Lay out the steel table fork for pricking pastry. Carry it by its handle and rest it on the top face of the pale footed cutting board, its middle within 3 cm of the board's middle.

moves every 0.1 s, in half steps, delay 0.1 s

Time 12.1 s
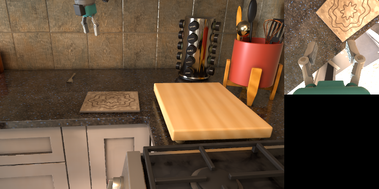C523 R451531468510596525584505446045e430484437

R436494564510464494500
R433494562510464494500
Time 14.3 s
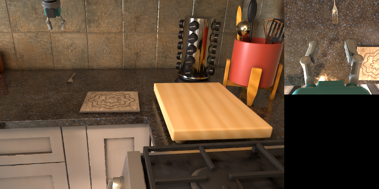C523 R410535500495589545599500510041e402493456

R500554500e500544504
R500554500e501544503
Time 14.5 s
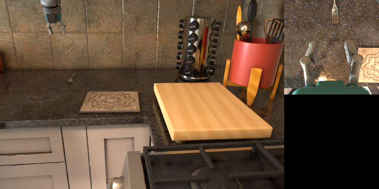C523 R410540500496590544599500510041e402498457

R500554500e501544503
R500554500e500544500
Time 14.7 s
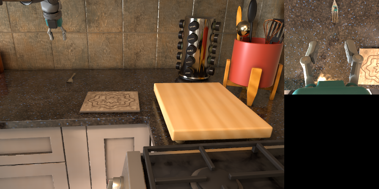C523 R410546500496590543599500510041e402503457

R500552500e500544500
R500554500e500544500
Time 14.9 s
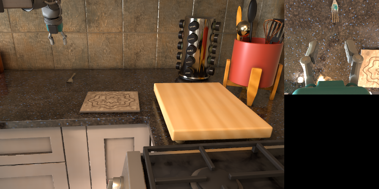C523 R410551500496590543599500510041e402508457

R500554500e500544500
R500554500e500544500
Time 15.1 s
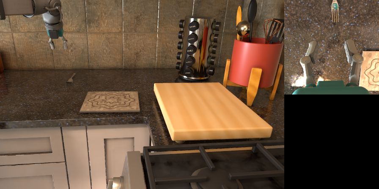C523 R410556501496590543599500510041e402513457

R500554500e500544500
R500552500e500544500
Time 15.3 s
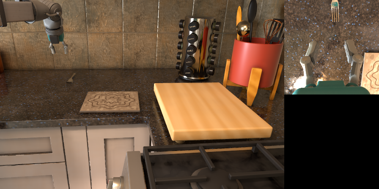C523 R410561501496590543599500510041e402518457

R500556500e500544500
R500554500e500544500
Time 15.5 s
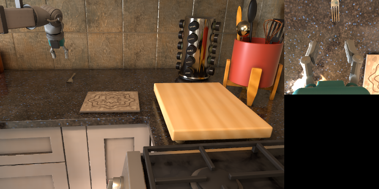C523 R410566501496590543599500510041e402523457

R500554500e500544500
R501554498e501544498
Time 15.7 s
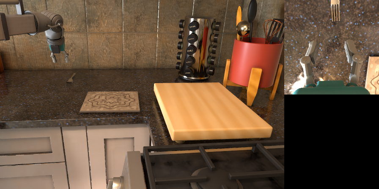C523 R410571501496590543599500510041e402528457

R501554498e501544498
R500552500e500544500
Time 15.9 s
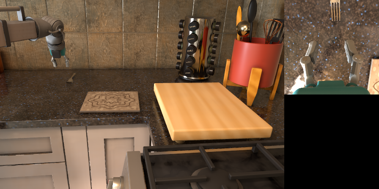C523 R410576500496590543599500510041e402533457

R500554500e500544500
R500550500e500544500
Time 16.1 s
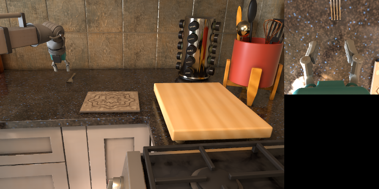C523 R410581500496590543599500510041e402538457

R500544500e500544496
R500534500e500536496
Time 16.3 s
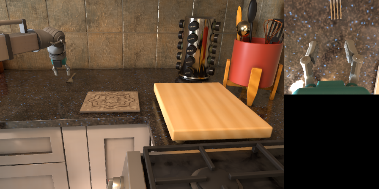C523 R410585500496590544599500510041e402543456

R500520500502500501500e499522497
hold
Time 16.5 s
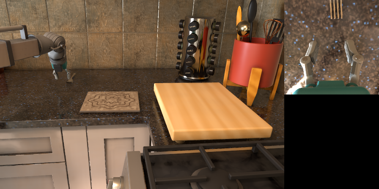C523 R410589500495589545599500510041e402546456

hold
hold
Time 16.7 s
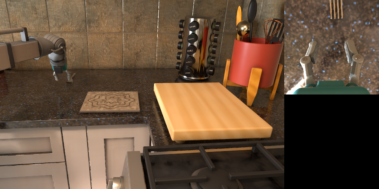C523 R410589500495589545599500510041e402546456

hold
R499500524
R501500552
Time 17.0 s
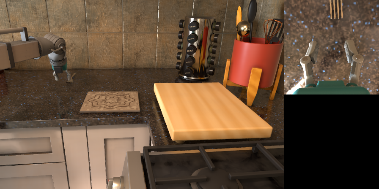C523 R410589501495589545599500510041e402546458

R500500580
R499500596
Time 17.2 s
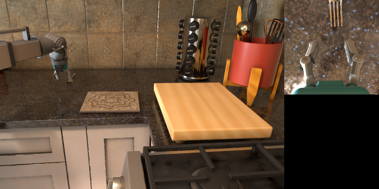C523 R410589508495589545599500510041e402546466

R496500606
R494500605
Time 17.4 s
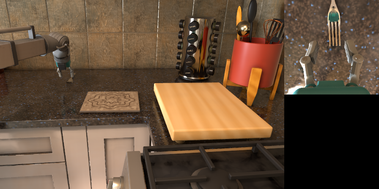C523 R410589519495589545599500510041e403546477

R494500596
R492500583
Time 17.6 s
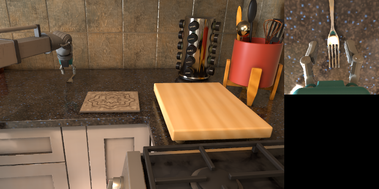C523 R410589530495589545599500510041e402546488

R494500564
R495498545
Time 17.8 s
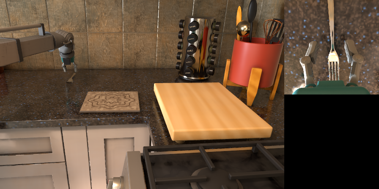C523 R409589539495589545599500510041e402546495

R495498524
hold
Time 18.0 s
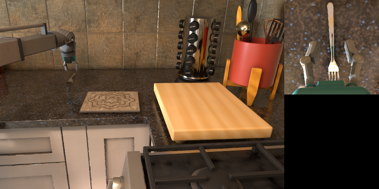C523 R408589543495589545599500510041e402546498

hold
hold
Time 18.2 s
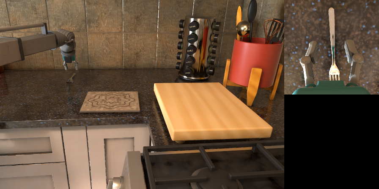C523 R408589543495589545599500510041e402546498

R500502500
R500510500e500512500
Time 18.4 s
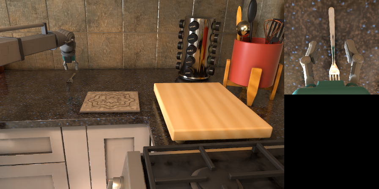C523 R408589543495589545599500510041e402546498

R500526500e500526500
R502540501e500538500
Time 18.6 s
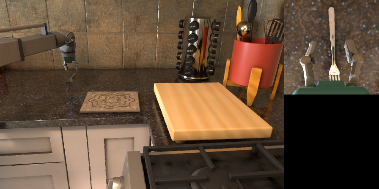C523 R408591543495589545599500510041e402548498

R502542501e500542500
R500532500e500534500
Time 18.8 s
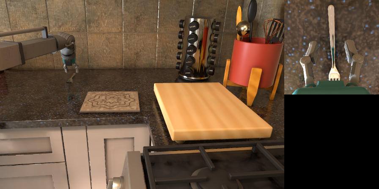C523 R408595544495589545599500510041e402553498

R499516497e498516499
hold
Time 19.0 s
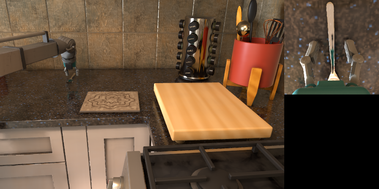C523 R408599543495589545599500510041e402555498

R500498500
hold
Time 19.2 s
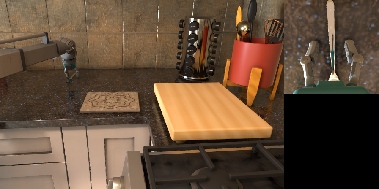C523 R408599543495589545599500510041e402555498

hold
R500500500500500500460
hold
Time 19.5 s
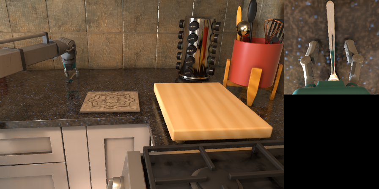C523 R408599543495589545599500510041e402555498

hold
hold
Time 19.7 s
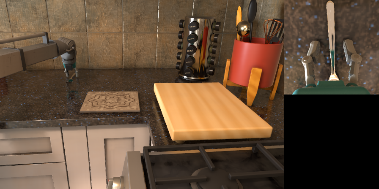C523 R408599543495589545599500510031e402555498

hold
hold
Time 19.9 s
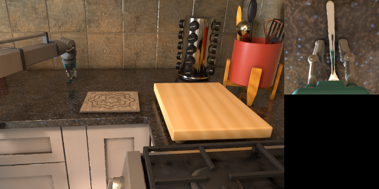C523 R408599543495589545599500510014e402555498

hold
hold
